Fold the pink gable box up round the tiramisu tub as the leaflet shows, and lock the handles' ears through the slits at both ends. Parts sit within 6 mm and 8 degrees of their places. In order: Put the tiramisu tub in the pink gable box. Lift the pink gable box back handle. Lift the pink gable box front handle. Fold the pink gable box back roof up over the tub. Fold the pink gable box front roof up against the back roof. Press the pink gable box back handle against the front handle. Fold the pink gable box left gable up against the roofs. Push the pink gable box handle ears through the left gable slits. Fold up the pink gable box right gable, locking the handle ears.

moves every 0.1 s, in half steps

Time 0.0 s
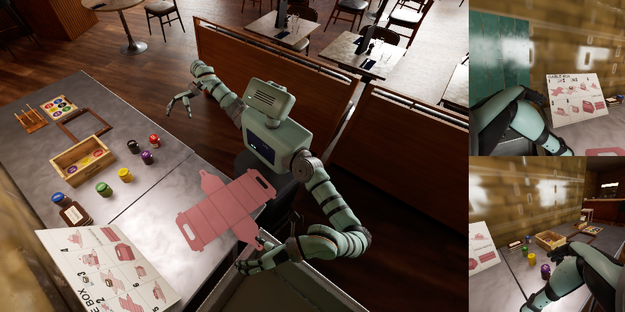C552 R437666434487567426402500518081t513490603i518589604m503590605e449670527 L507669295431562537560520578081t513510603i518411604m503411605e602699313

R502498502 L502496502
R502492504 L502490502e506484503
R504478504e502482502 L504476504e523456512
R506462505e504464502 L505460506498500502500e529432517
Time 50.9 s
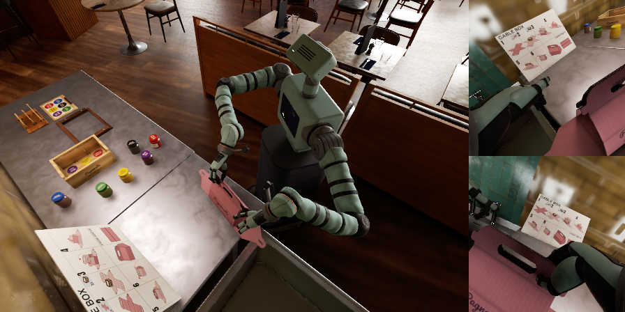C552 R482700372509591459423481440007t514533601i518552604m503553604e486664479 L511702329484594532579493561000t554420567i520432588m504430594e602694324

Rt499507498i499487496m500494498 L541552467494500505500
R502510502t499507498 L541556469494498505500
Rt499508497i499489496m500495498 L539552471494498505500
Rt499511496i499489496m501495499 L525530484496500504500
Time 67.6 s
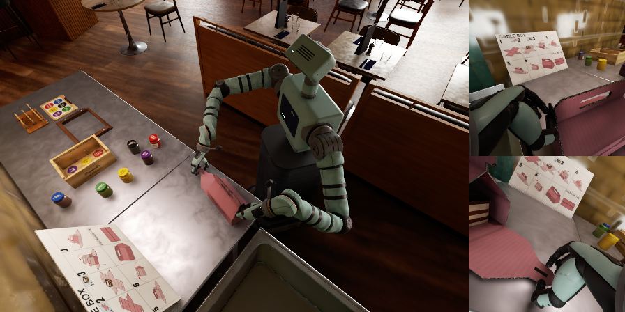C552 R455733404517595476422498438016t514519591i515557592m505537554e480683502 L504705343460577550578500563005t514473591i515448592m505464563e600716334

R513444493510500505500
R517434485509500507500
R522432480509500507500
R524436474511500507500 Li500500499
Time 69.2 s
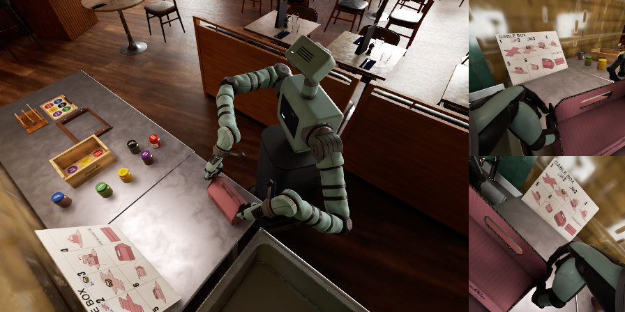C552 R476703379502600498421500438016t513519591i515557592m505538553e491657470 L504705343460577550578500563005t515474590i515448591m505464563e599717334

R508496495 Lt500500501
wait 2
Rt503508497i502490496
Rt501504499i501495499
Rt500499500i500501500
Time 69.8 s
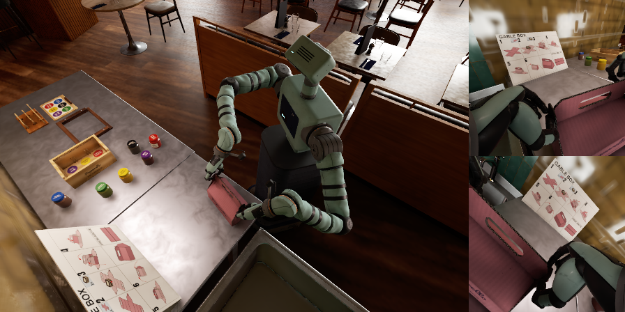C552 R476703378502600497422500438016t513519591i514557592m505538553e492657470 L504705343460577550578500562005t514473590i515448591m505464563e599716334

Lt502501501
Rt499498500i499502500
Rt499496500i499505500m500499502
Rt500493500i499508500m500500505
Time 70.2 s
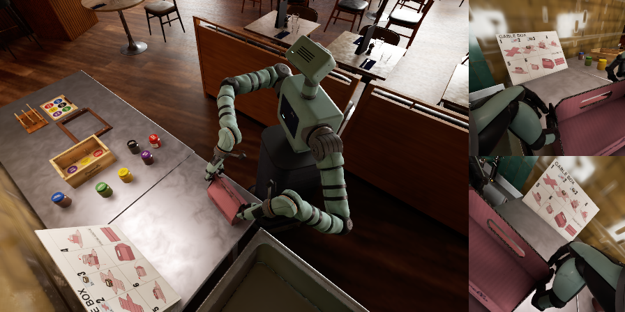C552 R476703378502600497422500438020t512516591i514561592m505537554e492657470 L504705343460577550578500563005t515473591i515448591m505464563e599716334

Rt500495499i499507499m500500505
Rt501498499m500500505 Lt500501501
Rm500500504
R502496504m500499504
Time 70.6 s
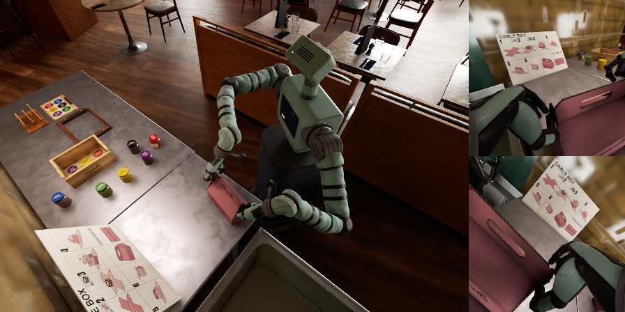C552 R476703378502600497421500438027t513513590i513567591m505537560e492657470 L504705343460577550578500563005t515474591i515448591m505464563e599716334

R493488513m500500502 L509490493t500501500
R481478529498500498500t500499500i500501500m500500502 L520480480498500500500t500502500i500498500e510492499
R474470542491500493500t500493504i500507504 L526468472494500495500t499507499i499493500e513476489
R470464548483500486500t500489510i500512511 L531460467491500493500t498511500i498488500
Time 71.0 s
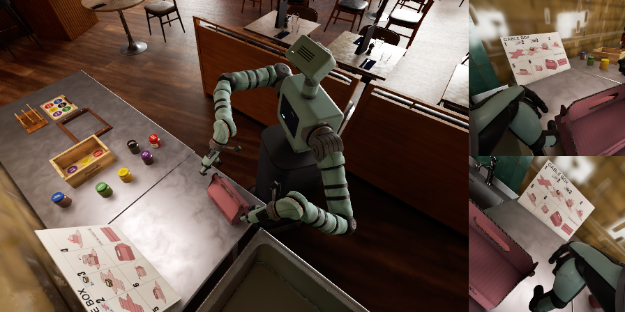C552 R472698384506600492422500438032t513509593i513571594m505537562e488656476 L508701338462579548578500562012t515478591i514443591m505464563e601713332

R465460551477500482500t500486513i500516513 L533454463485500489500t497514501i498484501
R461456555474500480500t500484509i500515507 L534446459481502486500t499515506i499483507
R461456555472500477500 L536444457481502484500t499515511i499483513
R463458553472500477500 L536444459481500484500t500517511i500486511
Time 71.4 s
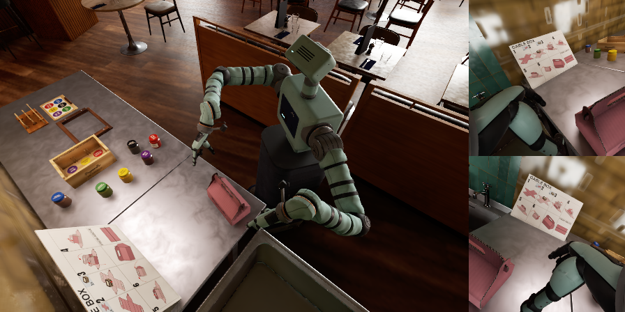C552 R463689395521594473421500438059t513492604i513589604m505537562e481659493 L516690328471588537579500562042t513496600i512420602m505464563e606699327

R475470538479500484500t499497499 L524460472485500489500t502516506i501490505e503456488
R490486517 L511482491t501510502i501495501
Lt500505500i500496499
Rt500499500 L502498500
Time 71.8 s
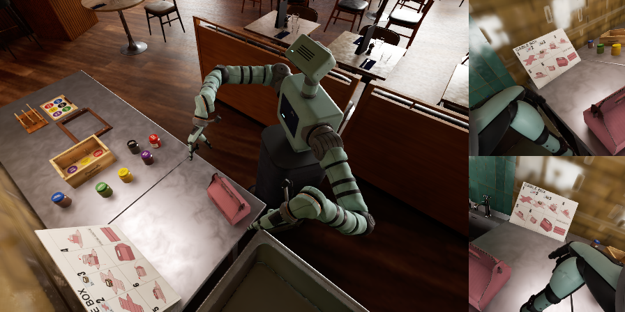C552 R461687398526591467421499438061t512490603i513589604m505537562e480661500 L518687325474591533579500562059t514510604i513413604m505464563e606693325

Lt499501500
L502496504
hold
L501496506
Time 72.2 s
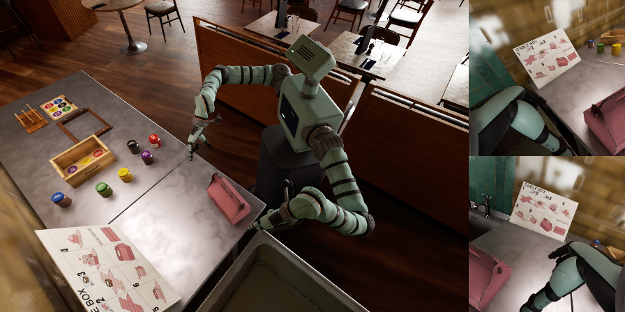C552 R461687398525591467421500438061t513489603i513589604m505537562e480661500 L518686325474591533579500562059t513511603i513415605m505464563e606693325

hold
hold
hold
hold
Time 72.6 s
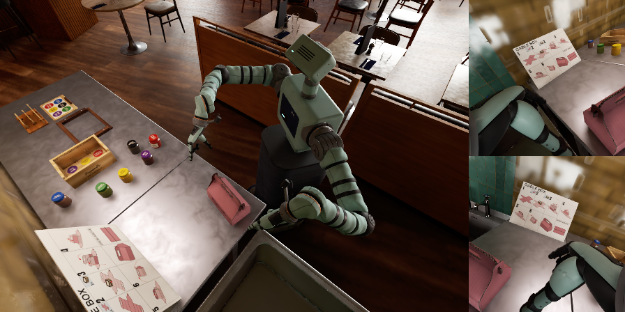C552 R461687398525591467421500438061t513489603i513589604m505537562e480661500 L518687325474591533579500562059t513511603i513415605m505464563e606693325

hold
hold
hold
